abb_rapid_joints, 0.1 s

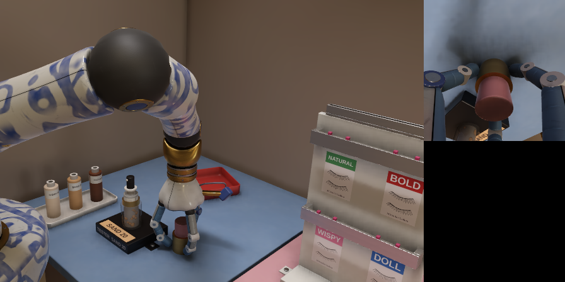R joints 84 64 66 118 -75 58 -152, 390 -224 20, -1 0 -100, -100 8 1, 43, tips 0 -32 146, 27 16 146, -21 14 145. Torso joints 561. Base. Camera -290 -610 543, 85 40 -35, 44 -90 4
MoveAbsJ [84.4,63.7,65.6,118.3,-75.3,58.0,-151.8], vmax, fine, tool0;
g_MoveTo 43.1;
Set_thumb [0.0,-32.2,145.7];
Set_index [26.6,15.9,145.8];
Set_middle [-21.1,14.1,144.6];
Set_torso [561.2];
Set_base [0.0,0.0,0.0];

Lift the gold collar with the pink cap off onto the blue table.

g_MoveTo 47.2;
Set_thumb [0.0,-34.7,145.7];
Set_index [28.3,16.6,145.7];
Set_middle [-22.4,14.7,144.6];
Set_base [-0.1,0.1,0.0];
